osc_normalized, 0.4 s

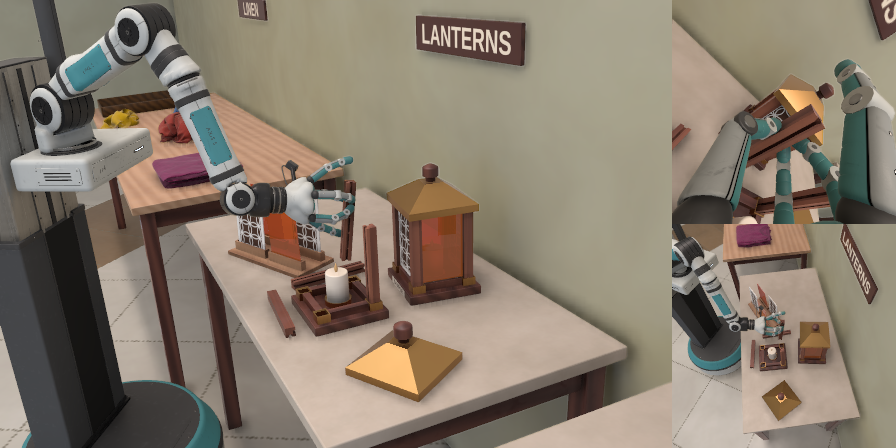R 754 -21 226, 85 48 -19, 49 -87 -5, 18, tips 0 -19 146, 89 -29 145, 9 13 146, -10 13 146, -89 -29 145. Base. Camera 1069 -1438 730, -22 91 -36, 98 21 -7

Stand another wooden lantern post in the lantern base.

[-0.002, -0.117, -0.184, 0.010, -0.140, 0.095, 0.95, 0.000, 0.000, 0.000, 0.000, 0.000, 0.000, 0.000, 0.000, 0.000, 0.000, 0.000, 0.000, 0.000, 0.000, 0.000, 0.000, 0.000, 0.000]
